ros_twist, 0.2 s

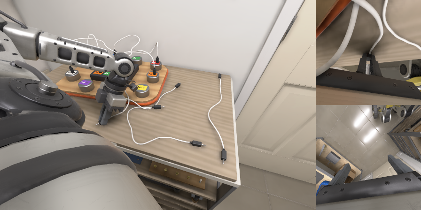R 343 -381 292, 0 0 -100, 0 100 0, 110. L 171 442 34, -51 6 -86, -13 -99 0, 12. Base. Head 49 44. Camera 94 62 424, 48 55 -69, 75 -66 0

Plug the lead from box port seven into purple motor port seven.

right_twist: {linear: {x: 0.000, y: 0.000, z: 0.000}, angular: {x: 0.00, y: 0.00, z: 0.00}}
right_gripper: {position: 0.110}
left_twist: {linear: {x: 0.004, y: 0.012, z: 0.046}, angular: {x: 0.05, y: -0.01, z: 0.02}}
left_gripper: {position: 0.000}
cmd_vel: {linear: {x: 0.000, y: 0.000}, angular: {z: 0.00}}
head: {pan: 0.00, tilt: 0.00}
